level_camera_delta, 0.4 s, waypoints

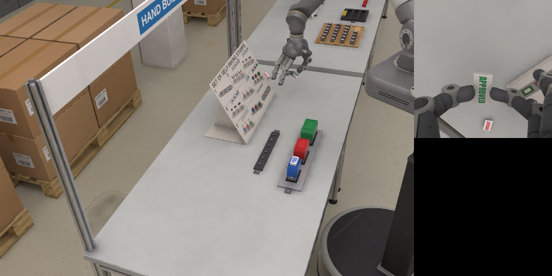R 334 1054 1846, 0 100 1, -91 1 -42, 23, tips 0 -25 159, 30 95 176, 0 21 160, -30 95 176. Base. Camera 2028, -4 60 80, 100 7 0

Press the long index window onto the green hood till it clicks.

R500500355500539500486t500515491i500500500m500477487r500500500 B500500500
